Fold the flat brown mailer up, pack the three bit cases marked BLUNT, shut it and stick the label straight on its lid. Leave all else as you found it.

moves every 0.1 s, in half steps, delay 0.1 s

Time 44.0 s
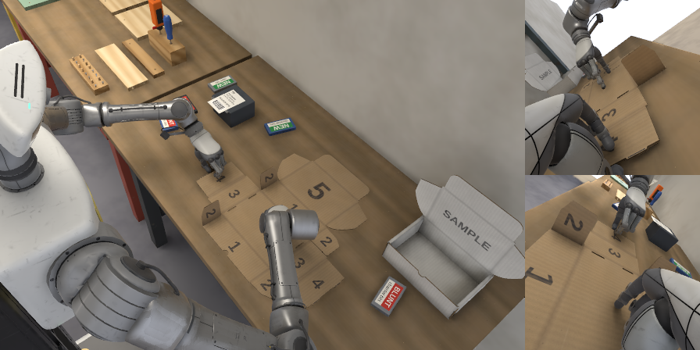C550 R515788431500600501460499592068t509493633i516606635m507547580r489543571e517732322 L466791490517597484429524567010t517468622i518430623m507453580r489456571e361730489

L507458488477500476500
Rt502511502 L509446489477500476500
L511450487483500481500e494502498
Rt502512502 L515454481489500489500
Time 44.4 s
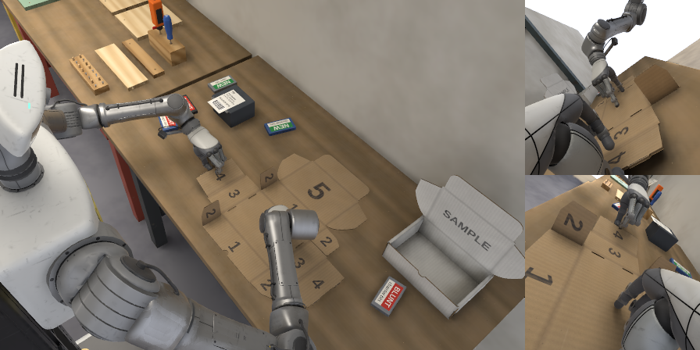C550 R515788431500600501460499592068t509493633i516606635m507547580r489543571e517732322 L467783488531591472434542562013t516471623i518430623m507453580r489456571e359732487

Rt502513502 L520456477496500498500t501496499
L524456472
Rt502514502 L526454466502500502500t501495499
Ri499501500 L533454462506500506500
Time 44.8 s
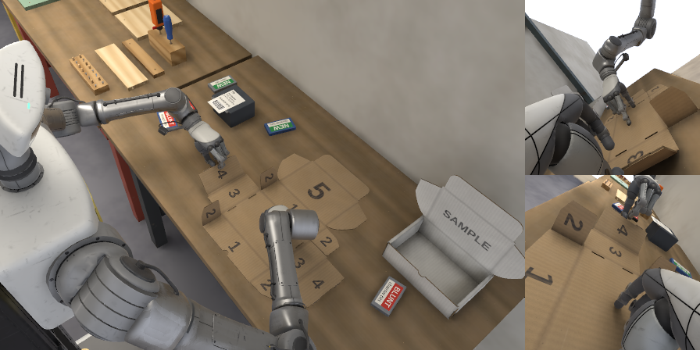C550 R515788431500600501460499592068t509493633i516607635m507547580r489543571e517732322 L471773483534588468436547560012t516470622i518430623m507453580r489456571e359730489

Rt502515502 L537454456509500511500
L541458449513500513500
Rt502515502 L548462441515500517500
Rt502516503 L552470435517500519500
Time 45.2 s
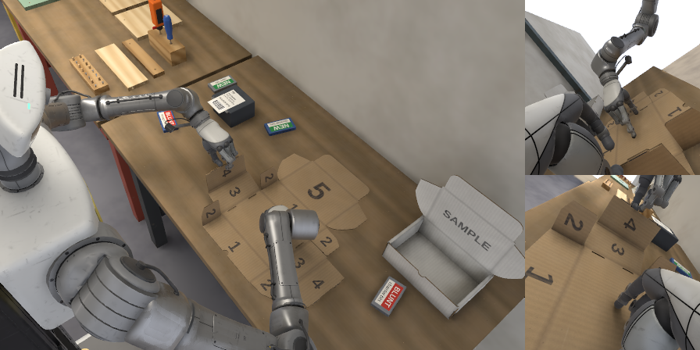C550 R515788431500600501460499592067t509494633i516607635m507547580r489543571e517732322 L478764475528593474433538563010t517468622i518430623m507453580r489456571e363727493

L557482432519500519500t500498500
Rt502516503 L557498432517500517500
Rt502517502i499500500 L557510432509500511500
L554520435t500500501
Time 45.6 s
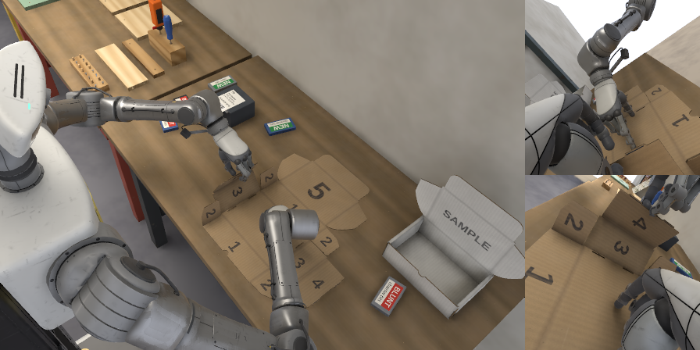C550 R515788431500600501460499592067t509494634i516607635m507547580r489543571e517732322 L489760461514598487429519567009t517467622i518430623m507453580r489456571e380725494

Ri499499501 L550528441
Rt503517502 L526518470t500501501
L487490513
L459474551t500502500
